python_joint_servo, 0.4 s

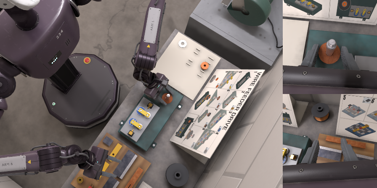R joints 60 74 -54 121 -56 -23 -72, 557 -243 214, 69 21 -69, 29 -96 0, 47. L joints 92 40 -115 110 -46 -45 -31, 561 138 66, 67 1 -74, 1 -100 0, 49. Torso joints 725. Base. Camera 633 -167 1401, -13 18 -97, 82 57 0
right.servo_j([1.054, 1.288, -0.951, 2.118, -0.985, -0.393, -1.257])
right.gripper.move(0.047)
left.servo_j([1.609, 0.701, -2.015, 1.918, -0.811, -0.781, -0.540])
left.gripper.move(0.049)
torso.move(0.725)
base.move(0.000, 0.000, 0.000)

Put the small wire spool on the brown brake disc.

right.servo_j([1.081, 0.996, -1.010, 1.854, -0.947, -0.549, -1.350])
right.gripper.move(0.044)
left.servo_j([1.703, 0.749, -1.910, 2.001, -1.023, -0.705, -0.429])
left.gripper.move(0.064)
